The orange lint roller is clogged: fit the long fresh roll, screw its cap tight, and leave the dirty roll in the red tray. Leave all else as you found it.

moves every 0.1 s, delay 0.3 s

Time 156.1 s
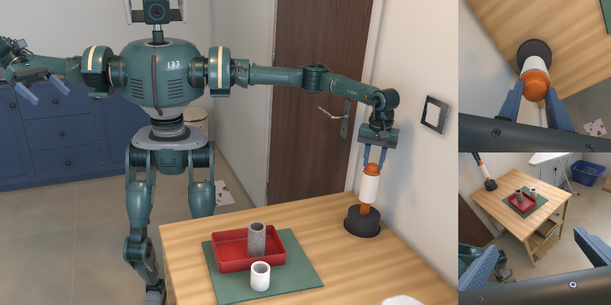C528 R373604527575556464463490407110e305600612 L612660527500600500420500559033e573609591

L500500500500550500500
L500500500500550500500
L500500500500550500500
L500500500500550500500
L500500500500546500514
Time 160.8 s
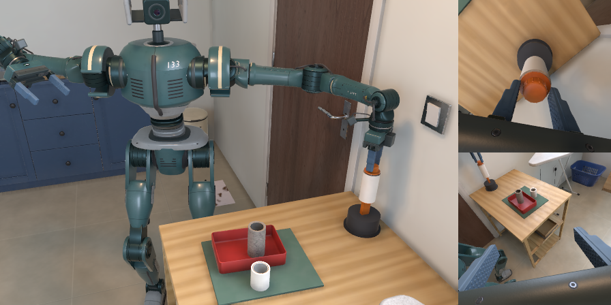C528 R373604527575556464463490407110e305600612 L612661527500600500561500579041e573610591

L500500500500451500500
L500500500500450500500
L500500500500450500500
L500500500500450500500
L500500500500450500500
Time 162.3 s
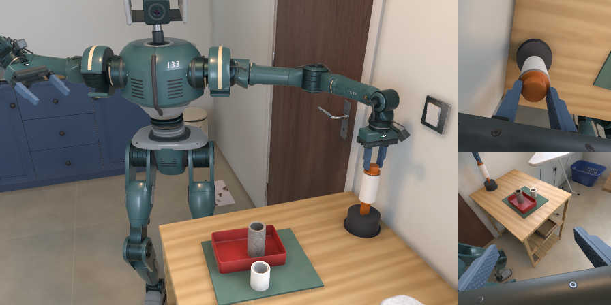C528 R373604527575556464463490407110e305600612 L612661527500600499406500465034e573609591

L500500500500548500500
L500500500500550500500
L500500500500550500500
L500500500500550500500
L500500500500550500500
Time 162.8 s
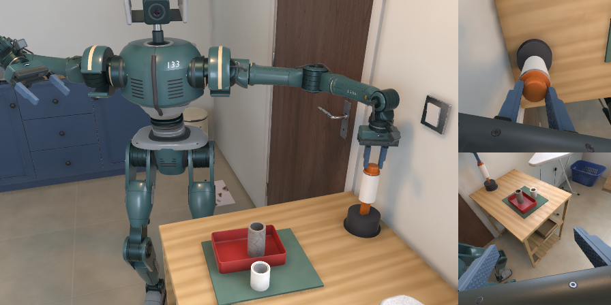C528 R373604527575556464463490407110e305600612 L612661527500600500403500526033e573609591

L500500500500550500500
L500500500500550500500
L500500500500550500500
L499500500500549500500
L499500500500549500500
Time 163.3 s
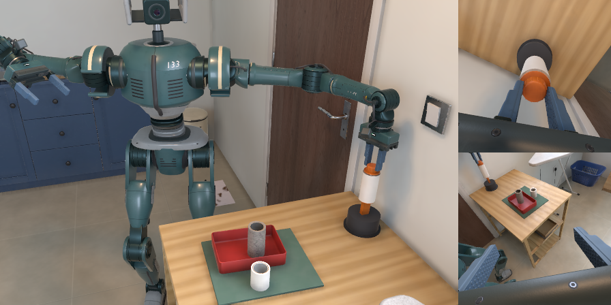C528 R373604527575556464463490407110e305600612 L612661527500600500464500593033e573610591

L500500500500550500500
L500500500500547500514
L500500500500530500509
L500501500500509500500
L500501500500483500500
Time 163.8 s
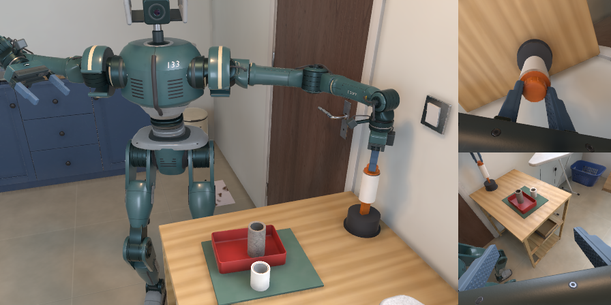C528 R373604527575556464463490407110e305600612 L612661527500600500552500586038e573610591

L500500500500461500500
L500500500500451500500
L500500500500450500500
L500500500500450500500
L500499500500450500500
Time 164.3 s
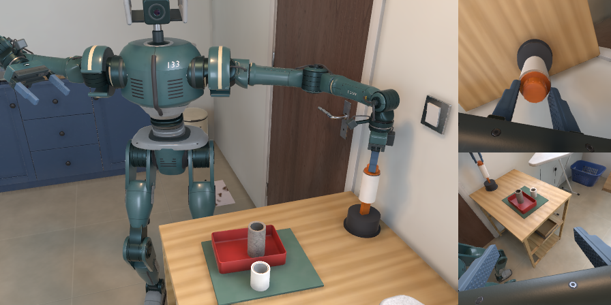C528 R373604527575556464463490407110e305600612 L612661527500600500517500599042e573610591

L500500500500450500500
L500500500500450500500
L500500500500450500500
L500500500500451500500
L500500500500451500500
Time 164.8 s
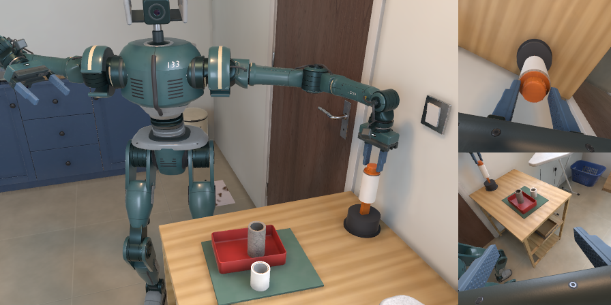C528 R373604527575556464463490407110e305600612 L612661527500600500430500572042e573610591

L500500500500450500500
L500500500500450500500
L500500500500453500482
L500500500500470500500
L500500500500491500500
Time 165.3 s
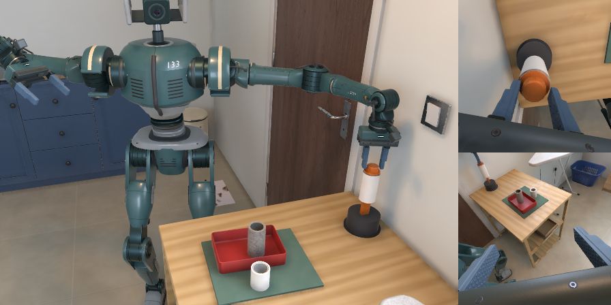C528 R373604527575556464463490407110e305600612 L612661527500600500400500496042e573610591

L500500500500517500500
L500501500500539500500
L500501500500549500500
L500501500500550500500
L500501500500550500500
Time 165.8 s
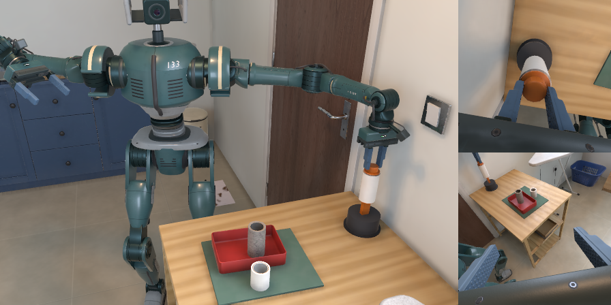C528 R373604527575556464463490407110e305600612 L612661527500600500401500489032e573610591

L500501500500550500500
L500501500500550500500
L500501499500550500500
L500501499500550500500
L500501500500550501500
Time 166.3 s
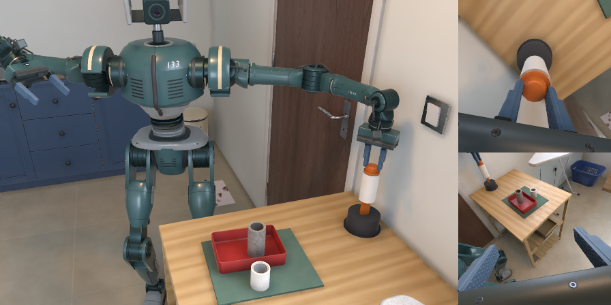C528 R373604527575555464463490407110e305600612 L612661527500600500432500573032e573610591

L500501500500550501500
L500501500500550500500
L500501500500549500500
L500501500500546500514
L500501500500530500509
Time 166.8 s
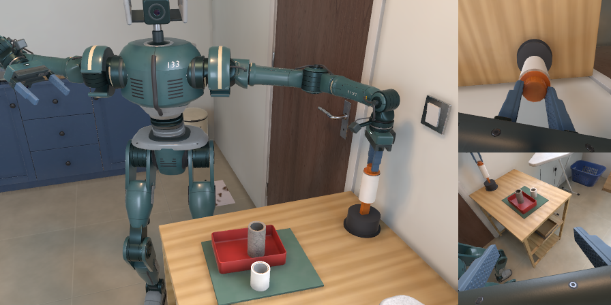C528 R373604527575555464463490407110e305600612 L612661527500600500519500598032e573610591

L500500500500509500500
L500499500500483500500
L500499500500461500500
L500500500500451500500
L500500500500450500500
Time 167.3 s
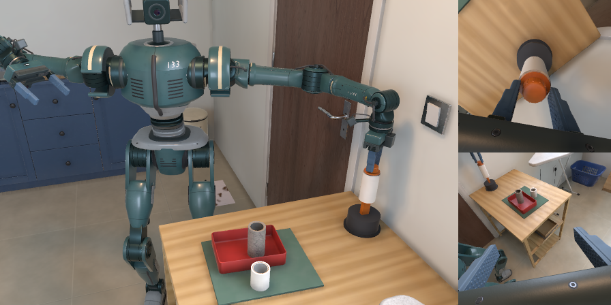C528 R373604527575556464463490407110e305600612 L612661527500600500551500586041e573610591

L500500499500450500500
L500500500500450500500
L500500500500450500500
L500500500500450500500
L500500500500450500500
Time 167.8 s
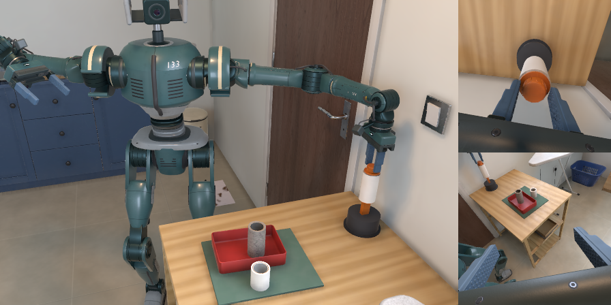C528 R373604527575556464463490407110e305600612 L612661527500600500461500592041e573610591

L500500500500451500500
L500500500500451500500
L500500500500450500500
L500500500500450500500
L500500500500453500483
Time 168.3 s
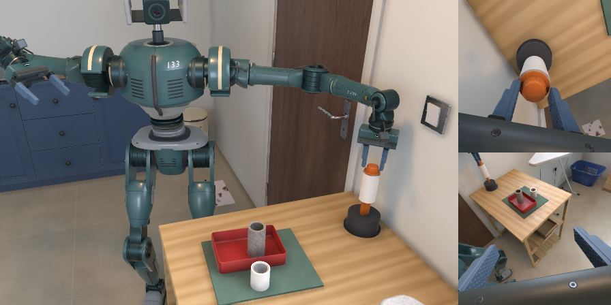C528 R373604527575556464463490407110e305600612 L612661527500600500403500525041e573610591

L500500500500470500500
L500500500500488500500
L500500500500497500500
hold
hold
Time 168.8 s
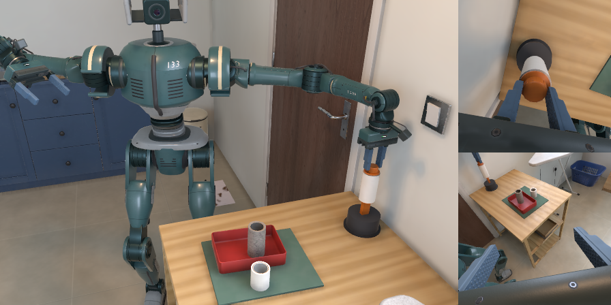C528 R373604527575555464463490407110e305600612 L612661527500600500408500461033e573610591

hold
L500501500500500500490
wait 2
L500501500500517500500
L500501500500534500500
L500501500500541500500
L500501500500541500500
L500501500500541500500
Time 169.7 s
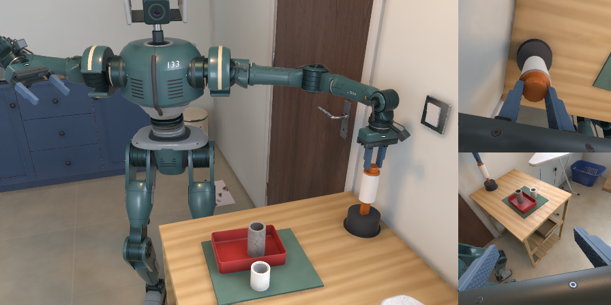C528 R373604527575555464463490407110e305600612 L612661527501600500403500476032e573610591

L500501500500541500500
L500501499500539500500
L500501499500535500500
L500501500500529500500
L500501500500525500500
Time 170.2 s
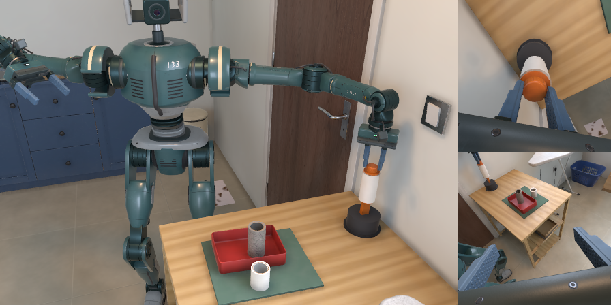C528 R373604527575555464463490407110e305600612 L612661527500600500417500556032e573610591

L500501500500520500500
L500501500500516501500
L500501500500513501500
L500501500500512500500
L500501500500512500500
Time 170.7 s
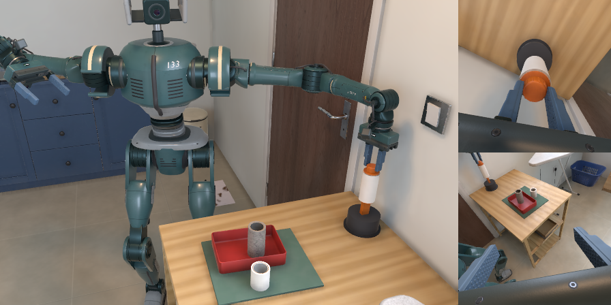C528 R373604527575555464463490407110e305600612 L612661527500600500449500586032e573610591

L500501500500512500500
L500501499500512500500
L500501500500512500500
L500501500500512500500
L500501500500512500500
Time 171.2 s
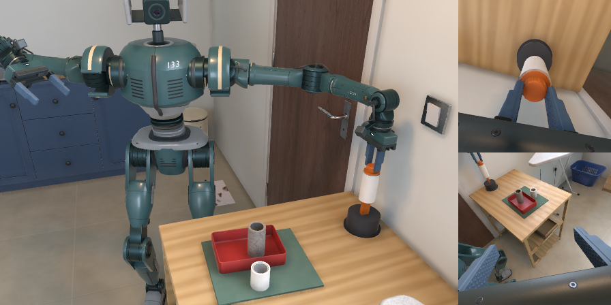C528 R373604527575555464463490407110e305600612 L612661527500600500470500595032e573610591

L500501500500509500500
L500501500500506500500
L500501500500504500500
L500501500500504500500
L500500500500504500500
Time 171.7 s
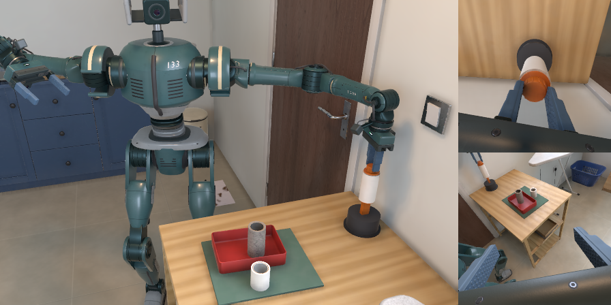C528 R373604527575555464463490407110e305600612 L612661527500600500487500599032e573610591

L500500500500504500500
L500500500500500500500
hold
hold
hold
